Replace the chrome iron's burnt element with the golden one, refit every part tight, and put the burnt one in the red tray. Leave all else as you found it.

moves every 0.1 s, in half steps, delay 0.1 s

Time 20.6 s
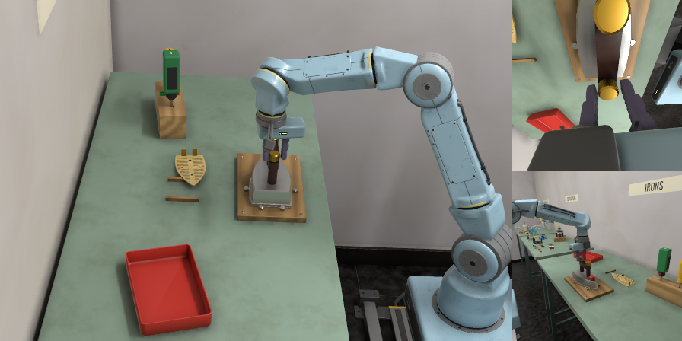C534 R526760644500600500600500498031e605695625

R505500511500604500500
R507500510500606500500
R510500510502604501500e503494492
R511500508502606501500
R511500505500606500500
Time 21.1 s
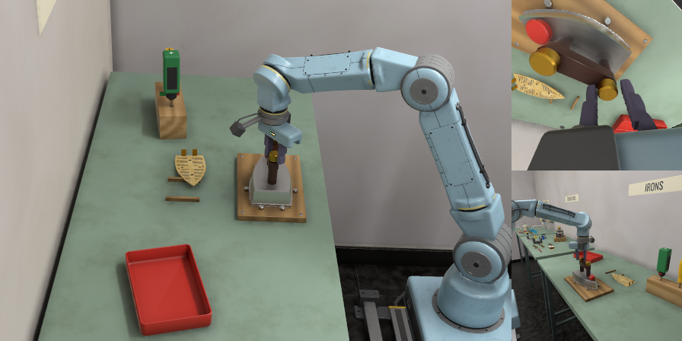C534 R528760647500600500561500420031e604694622

R512500501500606500500
R513500499500604500500
R514498498502602501500
R512500497502600501500
R509500494500580500500
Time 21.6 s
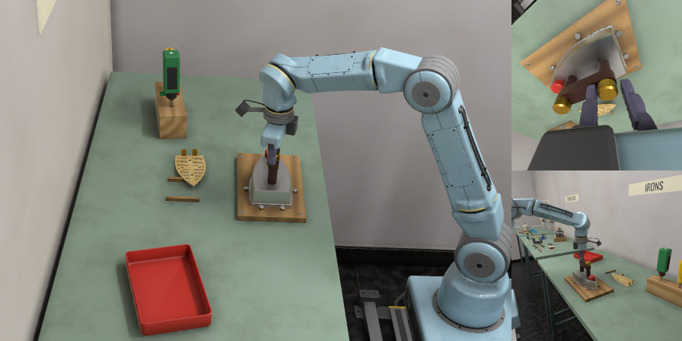C534 R531760647500600500466500406031e605693617

R505500496500550500500e492500470
R501502498500530500500e483502456
R499500494500522500500e477506449
R501500498500522500500e476508451
R501500498502522501469
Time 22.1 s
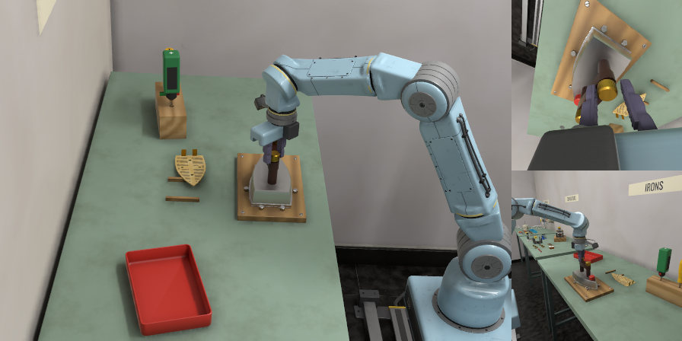C534 R532760646500600499425500434031e601693605

R501498498502516501500
R500498500500508500500
hold
hold
hold
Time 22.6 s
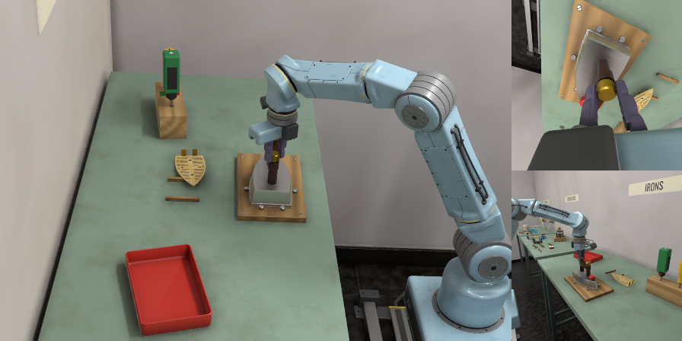C534 R532760646500600500419500442024e599694601

Re496502495
R500500503500482500500e493504490
R496500505500452500500
R494500505500426500500
R492500504500408500500
